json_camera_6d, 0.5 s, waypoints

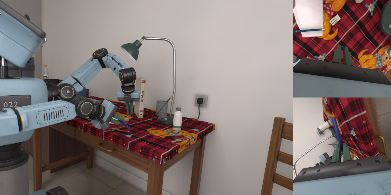R -116 105 842, 58 35 74, -51 86 -1, 7. L -91 74 1028, 2 89 46, 99 3 -10, 9. Camera 319, 7 -99 -15
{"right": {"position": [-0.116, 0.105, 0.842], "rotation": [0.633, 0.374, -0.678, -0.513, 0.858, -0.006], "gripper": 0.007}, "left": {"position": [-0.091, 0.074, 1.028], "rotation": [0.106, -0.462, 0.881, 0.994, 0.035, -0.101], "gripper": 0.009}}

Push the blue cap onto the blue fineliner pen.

{"right": {"position": [-0.104, 0.095, 0.837], "rotation": [0.461, 0.536, -0.708, -0.578, 0.786, 0.219], "gripper": 0.000}, "left": {"position": [-0.114, 0.040, 1.004], "rotation": [-0.025, -0.156, 0.987, 1.000, 0.005, 0.026], "gripper": 0.000}}
